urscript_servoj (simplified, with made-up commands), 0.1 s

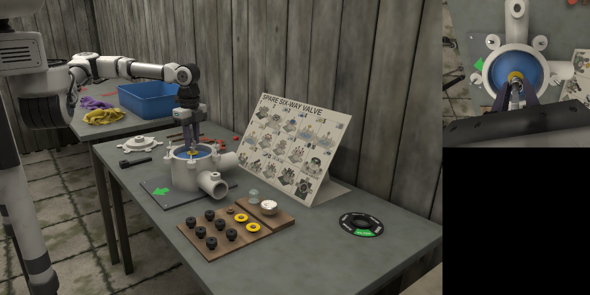R joints -59 97 90 121 84 86 22, 654 -13 919, 0 0 -100, 99 11 0, 27. Torso joints 637. Base. Camera 50 -892 1310, 60 72 -37, 76 -65 -3
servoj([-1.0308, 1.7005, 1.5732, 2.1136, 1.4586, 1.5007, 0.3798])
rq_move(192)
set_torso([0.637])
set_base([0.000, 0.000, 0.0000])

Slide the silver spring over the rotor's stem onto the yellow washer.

servoj([-1.0321, 1.6768, 1.6049, 2.1198, 1.4976, 1.4841, 0.3752])
rq_move(214)
set_base([0.000, 0.000, -0.0001])
